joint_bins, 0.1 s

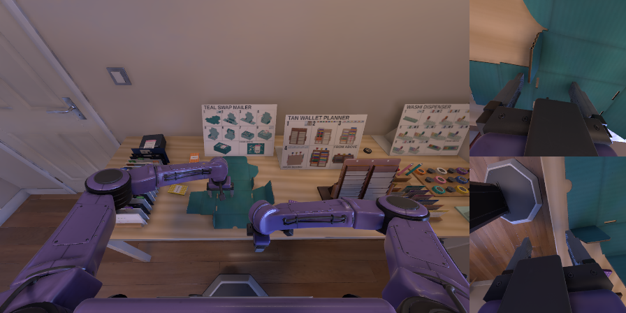R joints 65 42 82 129 -89 -100 31, 301 -87 50, -1 0 -100, 100 1 -1, 70. L joints 78 22 74 81 -75 -81 86, 511 67 15, 0 0 -100, 1 -100 0, 93. Torso joints 799. Base. Head 0 48. Camera 126 0 714, 67 0 -74, 0 -100 0

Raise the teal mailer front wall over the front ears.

128 128 128 126 128 129 126 190 128 128 128 128 128 128 128 255 128 128 128 128 128 128
